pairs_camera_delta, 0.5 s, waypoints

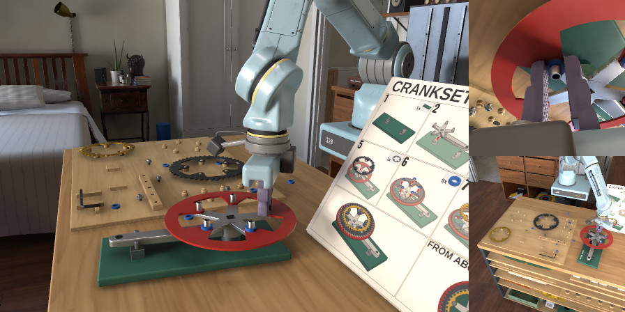R 51 76 635, 0 96 28, -26 27 -93, 15. Base. Camera 1156, 1 -96 -29

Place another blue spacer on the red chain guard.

position x=+0 y=-4 z=+1 grip=+15 | base forward=+0 left=+0 turn_left=+0.0
